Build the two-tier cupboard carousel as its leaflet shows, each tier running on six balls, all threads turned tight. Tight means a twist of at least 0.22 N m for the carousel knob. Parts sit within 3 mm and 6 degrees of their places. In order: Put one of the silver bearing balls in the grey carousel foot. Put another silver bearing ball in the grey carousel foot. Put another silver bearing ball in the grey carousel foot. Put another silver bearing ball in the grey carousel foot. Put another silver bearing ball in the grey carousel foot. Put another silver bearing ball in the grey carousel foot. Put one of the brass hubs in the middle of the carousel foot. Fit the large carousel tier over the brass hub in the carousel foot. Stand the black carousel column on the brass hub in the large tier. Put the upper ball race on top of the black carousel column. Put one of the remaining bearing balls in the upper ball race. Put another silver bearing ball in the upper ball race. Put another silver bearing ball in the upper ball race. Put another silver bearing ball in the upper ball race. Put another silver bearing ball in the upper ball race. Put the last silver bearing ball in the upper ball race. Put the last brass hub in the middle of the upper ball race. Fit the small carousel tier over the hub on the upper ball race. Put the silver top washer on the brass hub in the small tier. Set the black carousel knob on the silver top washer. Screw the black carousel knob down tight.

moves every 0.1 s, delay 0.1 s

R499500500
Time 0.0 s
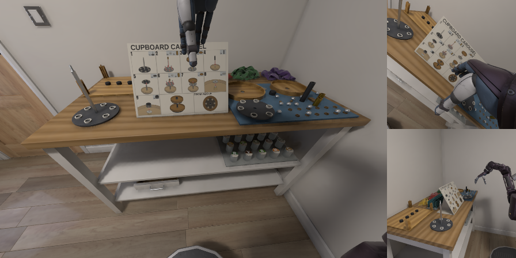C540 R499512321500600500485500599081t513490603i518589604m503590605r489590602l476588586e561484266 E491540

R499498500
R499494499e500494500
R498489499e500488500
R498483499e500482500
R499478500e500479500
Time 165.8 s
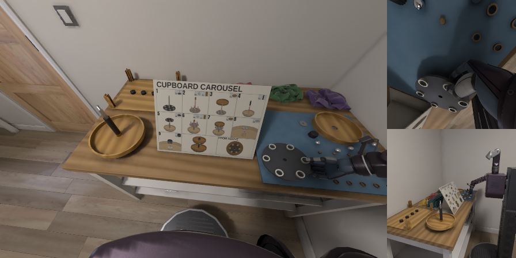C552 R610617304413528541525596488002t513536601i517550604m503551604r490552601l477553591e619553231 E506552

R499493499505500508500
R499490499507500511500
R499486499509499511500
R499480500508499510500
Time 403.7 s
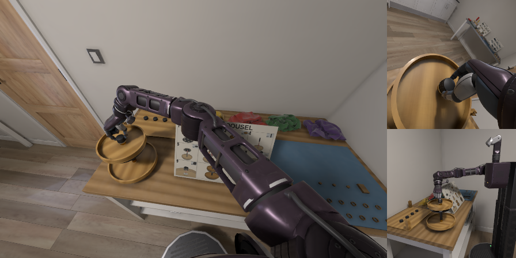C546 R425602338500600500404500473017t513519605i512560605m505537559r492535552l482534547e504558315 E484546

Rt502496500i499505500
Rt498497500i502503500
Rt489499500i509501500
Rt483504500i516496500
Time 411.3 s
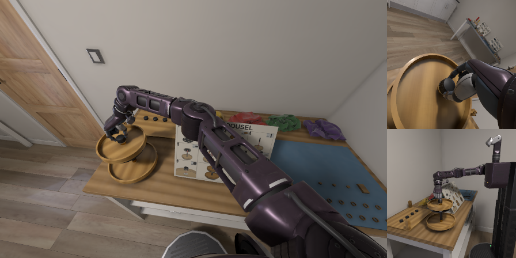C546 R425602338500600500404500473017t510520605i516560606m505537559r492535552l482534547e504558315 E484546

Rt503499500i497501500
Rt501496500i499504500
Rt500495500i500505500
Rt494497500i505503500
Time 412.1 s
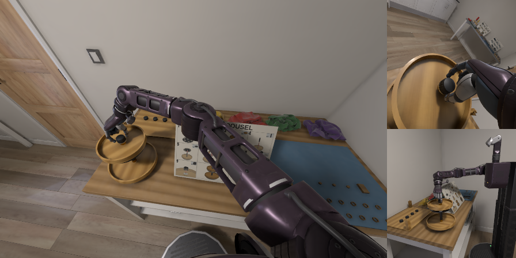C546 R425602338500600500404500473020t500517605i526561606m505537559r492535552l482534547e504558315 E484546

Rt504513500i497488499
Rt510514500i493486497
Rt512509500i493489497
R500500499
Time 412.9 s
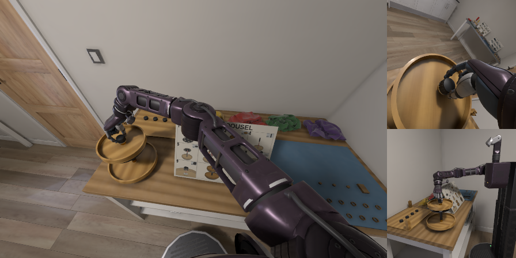C546 R425602338500600500404500473010t500524605i527555606m505537559r492535552l482534547e504558315 E484546

Rt511509499i493490497
Rt511510498
hold
Rt500500499i499500499
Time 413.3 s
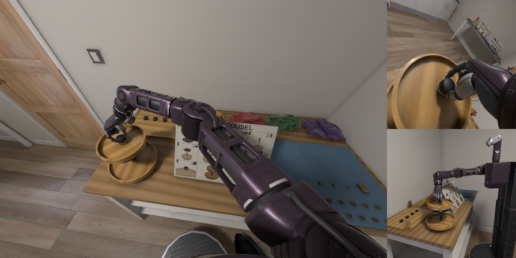C546 R425602338500600500404500473013t503522605i523558606m505537559r492535552l482534547e504558315 E484546

Rt498498499i502502499
Rt497497500i503503500
Rt497498500i503502500
Rt496500500i504499500
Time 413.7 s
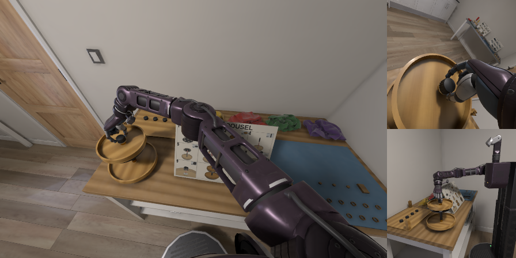C546 R425602338500600500404500473018t500519604i526561606m505537559r492535552l482534547e504558315 E484546

Rt495503500i505497500
Rt495504500i504496500
Rt498506500i501495500
Rt504509500i497492499
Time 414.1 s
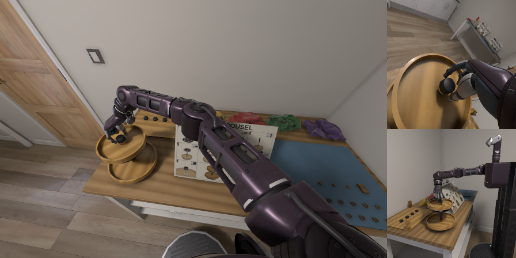C546 R425602338500600500404500473013t495522604i530557606m505537559r492535552l482534547e504558315 E484546

Rt509513500i493488498
Rt511513499i492487496
Rt511507500i493490497
hold
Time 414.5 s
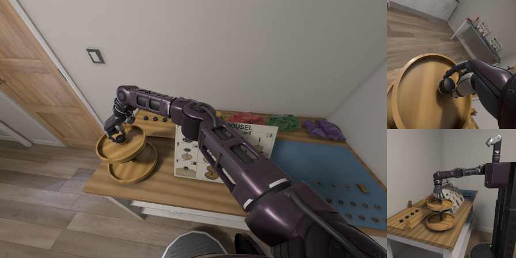C546 R425602338500600500404500473006t498527605i528554606m505537559r492535552l482534547e504558315 E484546

hold
hold
hold
hold
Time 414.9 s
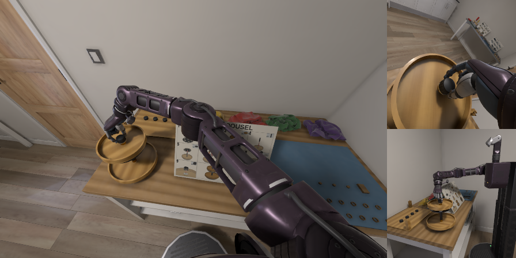C546 R425602338500600500404500473009t499525605i527555606m505537559r492535552l482534547e504558315 E484546

Rt510509500
hold
hold
Rt505509499i496491497
Rt499502500i500498499
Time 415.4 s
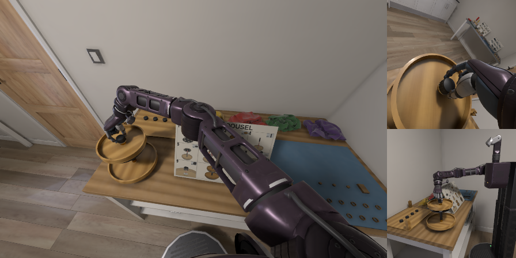C546 R425602338500600500404500473009t500525605i527555606m505537559r492535552l482534547e504558315 E484546

Rt495498500i503503500
Rt498496500i502504500
Rt504493500i496507500
Rt511492500i489507500
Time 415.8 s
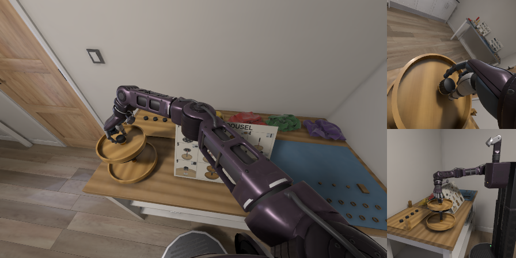C546 R425602338500600500404500473013t496522605i529558606m505537559r492535552l482534547e504558315 E484546

Rt515493500i485506500
Rt499501500i501499500
Rt502500500i499500500m500500502r500500501l500500501
Rt504498499i496501500m500499503r500499503
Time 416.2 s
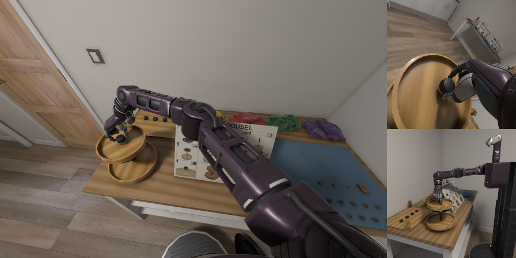C546 R425602338500600500404500473021t506517605i520563606m505537559r492535552l482534547e504558315 E484546

Rl500499503
Rt505510499i493498499l501498503
Rt502506500i497496500m500500501
Ri499495500
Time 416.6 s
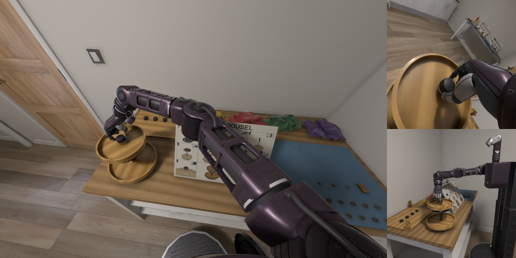C546 R425602338500600500404500473019t512519605i513563605m505536562r492534555l482533550e504558315 E484546

Ri500499500
Rt501507499i501495499m500500499l500500499
Rt501512497i501491498m500500497r500500498l500500498
Rt501514496i501488497
Rm500500497r500500497l501500498
Rt502514497i501488498m500500497l501500498
Rr500500498
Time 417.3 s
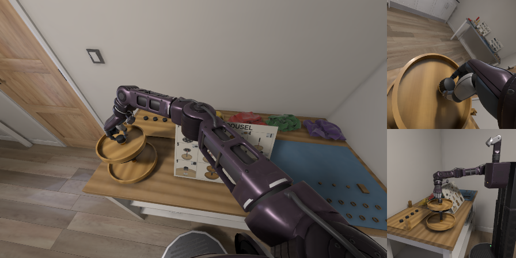C546 R425602338500600500404500473016t512520604i513561605m505536559r492534553l482533548e504558315 E484546

Rm500500497r500500498l500500498
Rr500500498l500500498
hold
Rm500500498r499500498l500500498
hold
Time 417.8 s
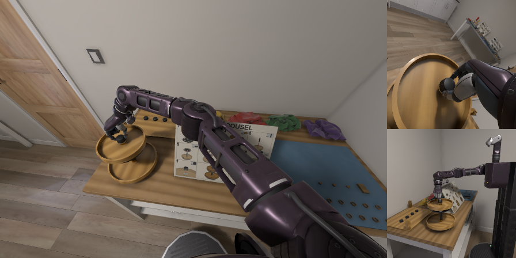C546 R425602338500600500404500473016t512521605i513561605m505536555r492533549l482533545e504558315 E484546

hold
Rm500501498r500501499l500501499
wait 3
Rr500501499l500501499
hold
R500500498
hold
R500500498
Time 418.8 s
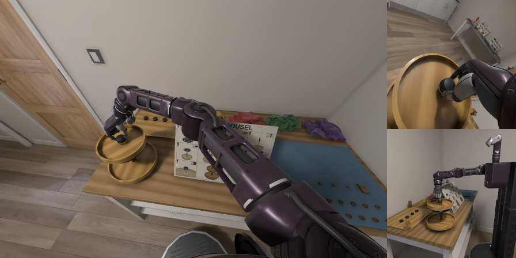C546 R425602338500600500404500473016t512521605i513561605m505537553r492535547l482535543e504558315 E484546

Ri501488497r500501499
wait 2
Rt501511498i501489498m500500501r500500501
Rt500499500i500501500r500499502l500500501
Rt500495500i501505500m500500502l500499502
Rt496496500i505504500m500500502r500499502
Rt490500500i511500500m500500502r500500502l501499502
Rt485505500i514495500m500500502r500500502
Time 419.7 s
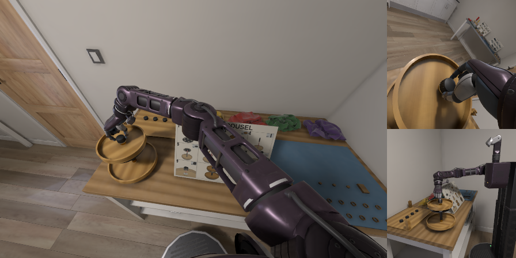C546 R425602338500600500404500473022t511517605i514565605m505537554r492535549l482534544e504558315 E484546

Rt486507499i513493500
Rt494509499i506492500m500500502l500500501
Rt503512500i498489499r500500501
Rt510514500i493486497
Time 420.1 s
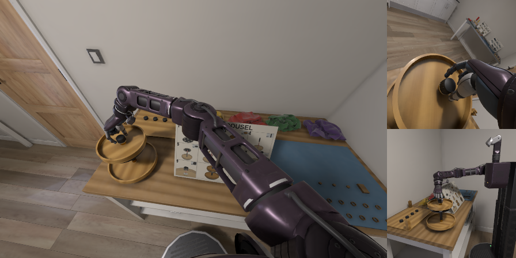C546 R425602338500600500404500473013t495523604i529559605m505537556r492535551l482533546e504558315 E484546

Rt512510500i493489497l500500501
hold
Rt512509499i494491497m500500501
Rt512509499i493491497
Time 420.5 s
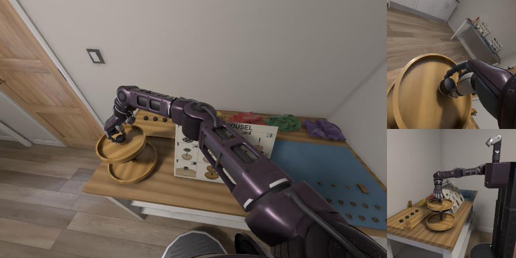C546 R425602338500600500404500473008t498526605i526556605m505537557r492535551l482533547e504558315 E484546

Rt513510498i492491497
Rt513510497i492490496r500500501
Rt513512497i493489497
Rt512513496i494488497
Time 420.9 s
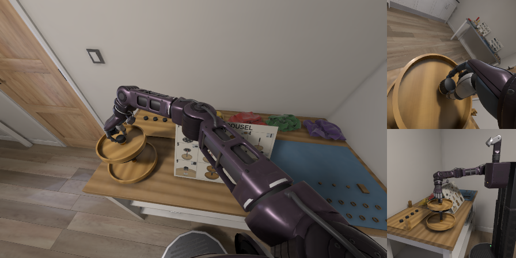C546 R425602338500600500404500473014t503522605i520559606m505537558r492535552l482533547e504558315 E484546

Rt511514496
Rt506500500i496501500
Rt504498500i497503500
Rt503496500i498505500
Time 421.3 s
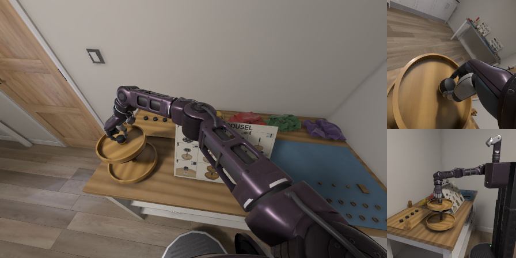C546 R425602338500600500404500473017t511520605i513561606m505537558r492535552l482533547e504558315 E484546

Rt499497500i501504500
Rt491499500i508501500
Rt485503500i514497500
Rt484507499i516493500
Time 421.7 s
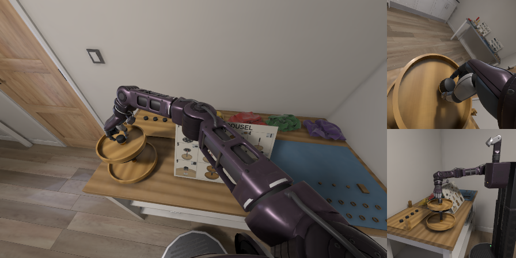C546 R425602338500600500404500473023t508516605i516565606m505537558r492535552l482533547e504558315 E484546

Rt490509499i510492500
Rt499511499i502490499
Rt508514500i495487498
Rt510514499i493486496
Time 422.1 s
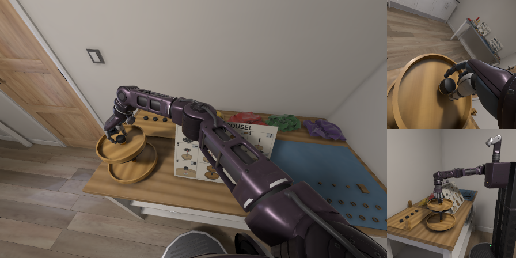C546 R425602338500600500404500473009t496526604i528556606m505537558r492535552l482533547e504558315 E484546

Rt512509500i494490497
Ri494490497
Rt513508499i493491496
Rt513509498i492491496
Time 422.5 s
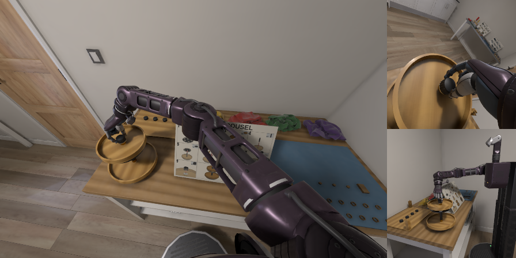C546 R425602338500600500404500473008t498526605i527556606m505537558r492535552l482533547e504558315 E484546

Rt514509498i491490497
Rt514510497i492490497
Rt514512497i493489497
Rt513513497i494488497
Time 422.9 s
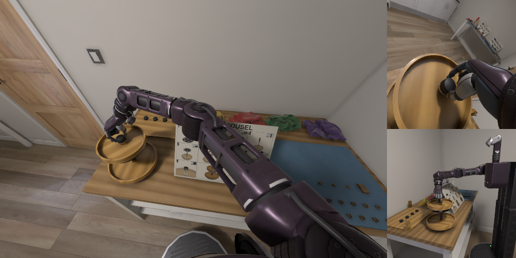C546 R425602337500600500404500472014t503523605i519559606m505537558r492535552l482533547e504558315 E484546

Rt512514497
Rt508498500i496502500
Rt507495500i498505500
Rt506495500i499505500
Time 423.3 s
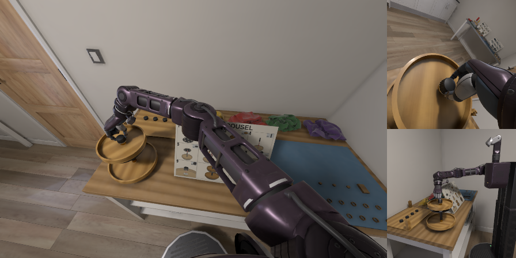C546 R425602338500600500404500472016t507521605i513561605m505537558r492535552l482533547e505558315 E484546

Rt498498500i505503500
Rt488501500i512499500
Rt483506500i516494500
Rt486508499i513492500
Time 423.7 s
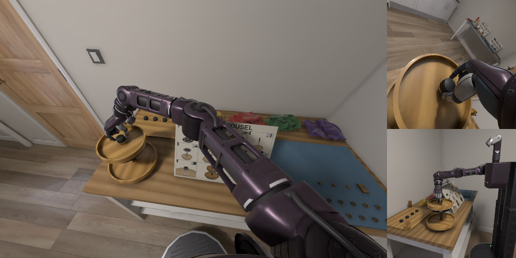C546 R425602338500600500404500473022t508517605i517565606m505537558r492535552l482533547e504558315 E484546

Rt495510499i505491499
R500500498t505513500i497488498
Rt510514500i493486497
Rt512510501i493490498
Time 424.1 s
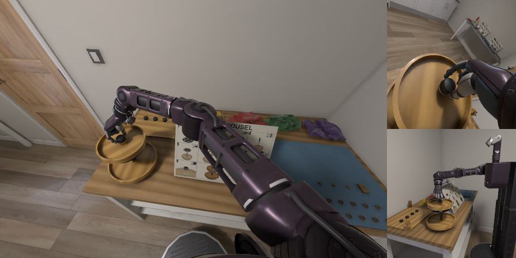C546 R425602337500600500404500473008t496526604i527555605m505537558r492535552l482533547e505558315 E484546

Rt512509500
Rt513509500i494491497
Rt513509499i493490497
Rt514509498i492490496
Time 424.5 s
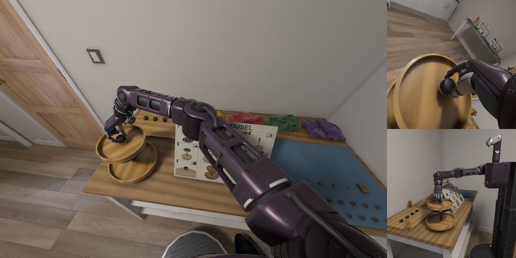C546 R425602338500600500404500473009t498526605i525557606m505537558r492535552l482533547e504558315 E484546

Rt515510497i492490496
Rt516511497i493490497
Rt515512497i494488497
hold
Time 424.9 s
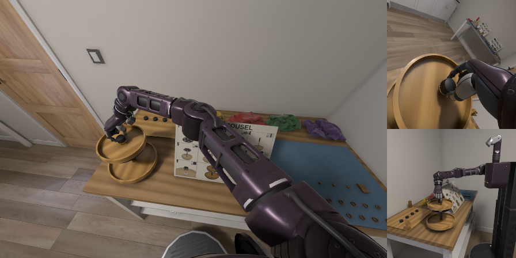C546 R425602337500600500404500472014t503522604i518559605m505537558r492535552l482533547e505558315 E484546

Rt509512497i497489497
Rt509505499i498495499
Rt509497500i497504500
Rt509495501i497506500
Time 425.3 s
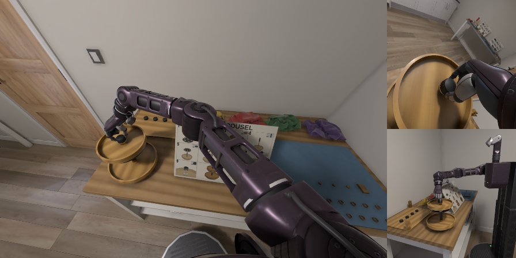C546 R425602337500600500404500472016t505521604i514560605m505537558r492535552l482533547e505558315 E484546

hold
Rt501498500i500503500
Rt499499500i501501500
hold
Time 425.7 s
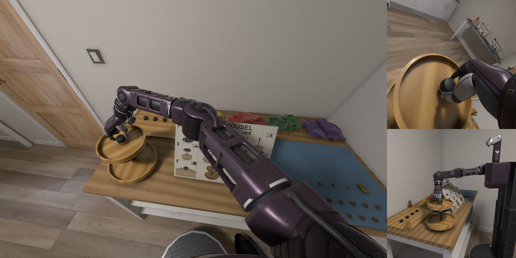C546 R425602337500600500404500473023t513516605i512566606m505537558r492535552l482533547e505558315 E484546

Rt500499500i500499500
Rt500499500i500498500m500499503r500500502l500500501
Rt500498500m500499504l500500502
R500499499t500495500i500503500
R500496499500499500500t500495500r500499502l500499502
R499492499500497501500l500500501
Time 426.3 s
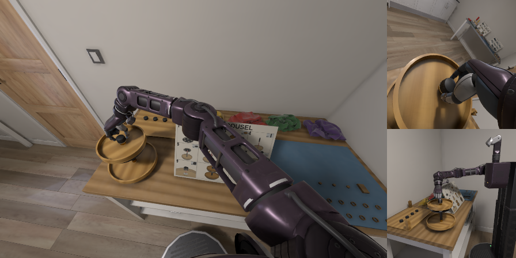C546 R425602338500600500404500473026t512513605i512566606m505536562r492535554l482533549e505558315 E484546

R499488499500495501500
R499486499500494500500i501501500
R499487498500495500500e494489497
R499489498500497500500e497489498
